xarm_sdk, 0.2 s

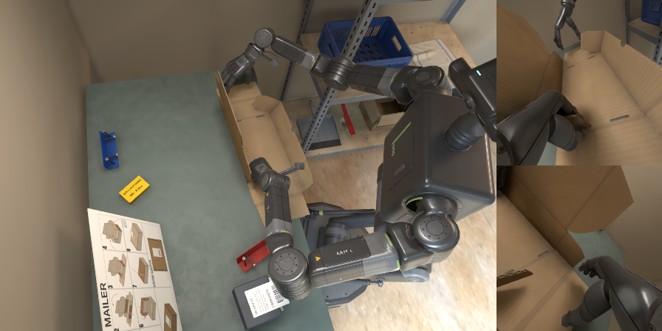R 590 -361 863, 3 4 -100, 69 72 5, 90, tips 15 -6 124, 21 99 126, 4 99 125, -12 100 122, -28 100 105. L 403 -31 817, -12 -14 -98, -68 73 -2, 0, tips 12 -30 123, 20 -42 122, 4 -45 124, -13 -49 121, -25 -51 110. Base. Camera 429 549 1960, 3 -47 -88, -97 -23 9
right.set_servo_cartesian([589.5, -361.4, 862.5, 176.9, -0.2, 136.5])
right.set_gripper_position(794)
right.move_thumb(15.0, -5.5, 124.3)
right.move_index(20.7, 99.2, 125.6)
right.move_middle(4.2, 99.2, 125.2)
right.move_ring(-12.4, 100.0, 121.8)
right.move_little(-28.1, 99.5, 104.9)
left.set_servo_cartesian([403.0, -30.9, 817.5, -178.9, -10.8, -137.1])
left.set_gripper_position(0)
left.move_thumb(12.0, -29.8, 123.4)
left.move_index(19.9, -41.8, 122.5)
left.move_middle(4.0, -45.3, 124.3)
left.move_ring(-12.6, -49.1, 121.1)
left.move_little(-25.1, -51.3, 110.2)
base.move(0.0, 0.0, 0.0)

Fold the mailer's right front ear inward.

right.set_servo_cartesian([569.0, -326.2, 853.9, 178.0, -2.7, 135.8])
right.set_gripper_position(797)
right.move_thumb(15.4, -5.3, 124.2)
right.move_index(20.6, 99.0, 125.4)
right.move_middle(4.3, 99.6, 125.2)
right.move_ring(-12.5, 99.8, 121.8)
right.move_little(-28.0, 99.6, 105.3)
left.set_servo_cartesian([401.2, -26.0, 804.3, -180.2, -12.1, -136.2])
left.move_thumb(15.9, -42.1, 120.6)
left.move_index(19.7, -38.8, 121.4)
left.move_middle(4.4, -43.4, 122.7)
left.move_ring(-12.4, -47.9, 120.8)
left.move_little(-27.5, -48.1, 109.3)
